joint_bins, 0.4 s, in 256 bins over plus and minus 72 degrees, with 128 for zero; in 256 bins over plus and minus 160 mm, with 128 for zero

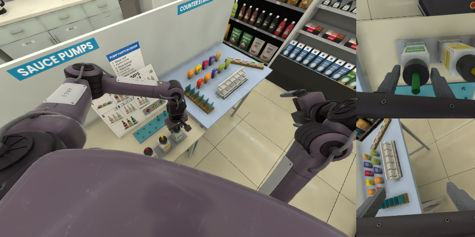R joints 6 -2 9 135 18 -102 23, 494 -290 1192, 64 0 -77, -58 -65 -49, 110. L joints 69 35 -98 98 -71 -19 21, 415 127 923, 0 -1 -100, -77 63 0, 54. Torso joints 886. Base. Camera 119 21 1581, 47 16 -87, 31 -95 0

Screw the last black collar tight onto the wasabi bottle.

128 128 128 128 128 128 128 255 123 129 134 128 125 125 209 124 127 128 128 128
